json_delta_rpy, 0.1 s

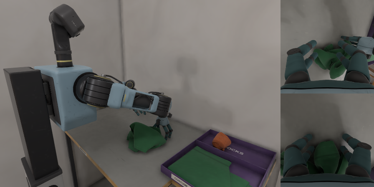R 560 -128 19, 0 0 -100, -2 -100 0, 74, tips 19 -45 131, 19 45 131, -19 44 131, -19 -45 131. L 562 54 126, 18 -36 -91, 3 -93 37, 52, tips 18 34 131, 19 -34 131, -19 -34 131, -19 34 131. Base. Camera -193 -722 574, 66 70 -27, 72 -69 -3

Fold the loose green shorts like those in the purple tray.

{"right": {"position": {"x": 0.0, "y": -0.1, "z": -1.1}, "grip": 0.67}, "left": {"grip": 0.46}}
